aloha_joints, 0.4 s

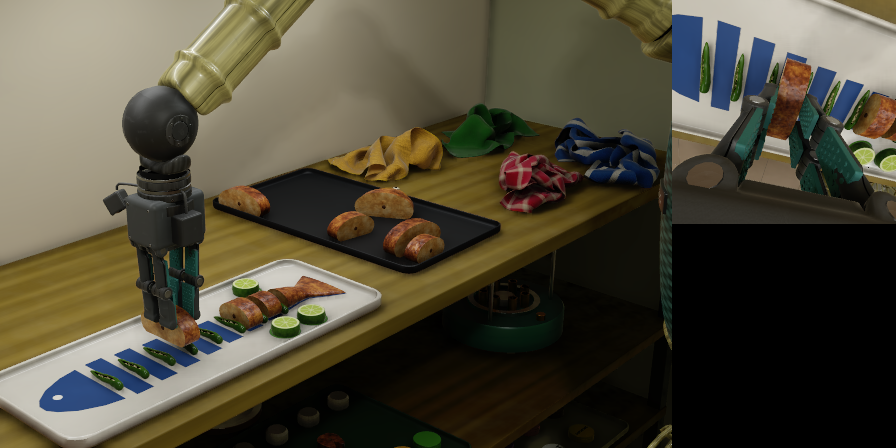R joints 123 -7 39 80 -36 -54 83, 784 168 76, -1 1 -100, -53 -85 0, 23. Torso joints 609. Base. Camera 353 1331 656, 18 -92 -36, -98 -19 0
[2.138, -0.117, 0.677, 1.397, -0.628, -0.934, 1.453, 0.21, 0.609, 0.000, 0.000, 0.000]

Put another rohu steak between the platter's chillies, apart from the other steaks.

[2.130, -0.118, 0.672, 1.397, -0.630, -0.925, 1.450, 0.18, 0.609, 0.000, 0.000, 0.000]
